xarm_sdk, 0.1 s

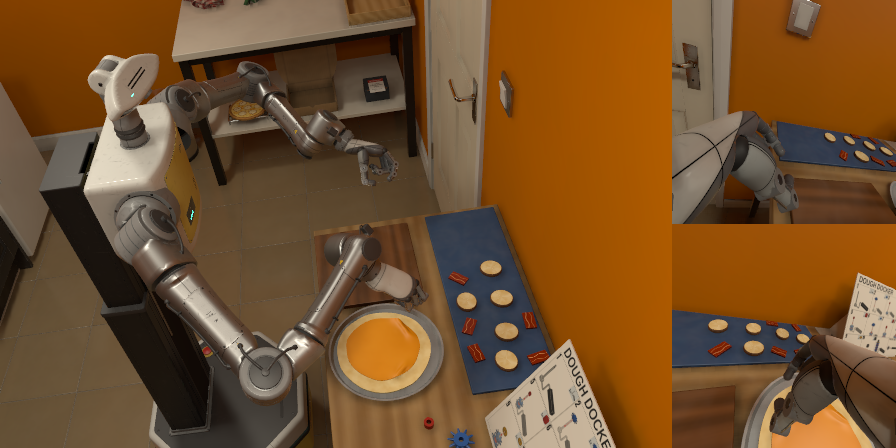R 618 -229 90, 14 21 -97, 84 -54 0, 17, tips 16 28 123, 17 74 124, 7 47 80, -11 43 71. L 610 151 135, 16 -75 -64, -98 -21 0, 17, tips 16 -27 123, 18 -74 124, 7 -47 80, -11 -43 71. Base. Camera 521 -1211 1330, -3 71 -70, 99 -7 -12
right.set_servo_cartesian([618.1, -228.7, 89.6, 179.7, -14.6, 57.2])
right.set_gripper_position(138)
right.move_thumb(15.9, 27.6, 122.5)
right.move_index(17.3, 74.1, 123.9)
right.move_middle(6.6, 47.2, 79.9)
right.move_ring(-10.9, 43.2, 71.2)
left.set_servo_cartesian([609.5, 150.8, 135.0, 179.9, -50.1, -77.9])
left.set_gripper_position(141)
left.move_thumb(15.8, -27.2, 122.7)
left.move_index(17.7, -73.8, 123.8)
left.move_middle(7.0, -47.3, 79.9)
left.move_ring(-10.8, -43.3, 71.2)
base.move(0.0, 0.0, 0.0)

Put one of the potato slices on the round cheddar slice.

right.set_servo_cartesian([620.7, -231.3, 87.2, 179.9, -14.6, 57.2])
right.set_gripper_position(139)
right.move_thumb(16.2, 28.0, 122.5)
right.move_index(17.0, 74.1, 123.8)
right.move_middle(6.2, 47.5, 79.2)
right.move_ring(-11.0, 43.1, 71.0)
left.set_servo_cartesian([612.1, 148.0, 133.8, 179.8, -49.9, -77.8])
left.set_gripper_position(139)
left.move_thumb(15.6, -27.2, 122.6)
left.move_index(16.9, -73.8, 123.8)
left.move_middle(6.2, -47.3, 79.6)
left.move_ring(-10.9, -43.2, 71.3)
base.move(18.1, -31.9, 3.7)
